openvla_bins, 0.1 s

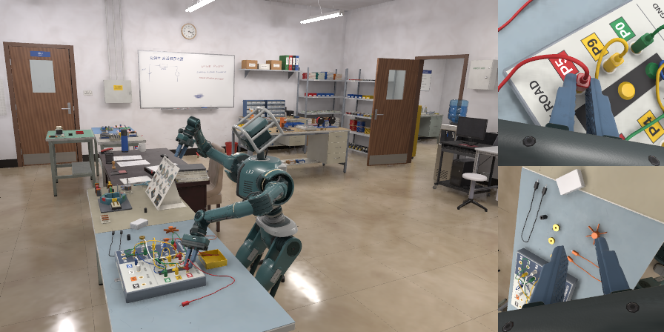R -402 -59 2126, -42 91 2, 48 20 86, 30. L -255 414 1561, -24 88 -42, -94 -11 32, 12. Base. Camera 846, 2 -97 -23

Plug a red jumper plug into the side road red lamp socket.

128 128 128 128 128 128 69 128 128 128 128 128 128 0 128 128 128
